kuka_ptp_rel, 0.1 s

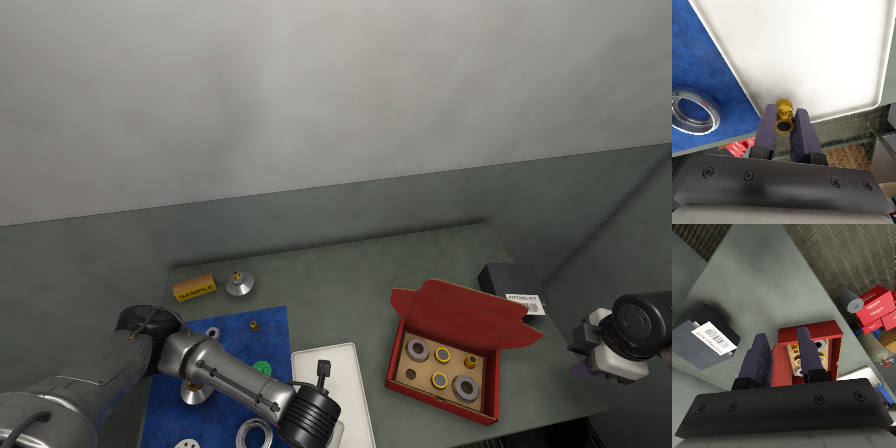R joints 79 28 -92 70 83 -80 -64, 634 -189 183, 0 0 -100, -96 -30 0, 30. L joints 26 39 -73 130 37 -98 97, 266 129 52, 0 0 -100, 30 -95 0, 19. Torso joints 441. Base. Camera 222 47 767, 52 40 -76, 61 -79 0

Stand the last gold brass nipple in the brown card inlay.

R: PTP_REL {A1 0.02, A2 -0.01, A3 0.00, A4 -0.07, A5 0.00, A6 -0.01, A7 -0.06}
L: PTP_REL {A1 1.98, A2 -1.56, A3 1.41, A4 -1.19, A5 2.29, A6 -1.49, A7 -0.56}
L: GRIP(9.3)
